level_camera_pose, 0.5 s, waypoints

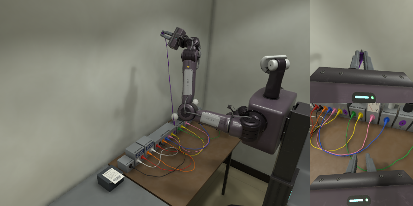R 495 1018 1563, -74 65 19, 25 0 97, 22. L 47 287 1386, -74 -15 65, 48 -80 36, 11. Base. Camera 1132, 0 47 88, 100 1 0
R624754641426565519525500597022 L512572597426485565548420536011 B500500500

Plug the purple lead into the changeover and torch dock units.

L512572597426485565548420536000
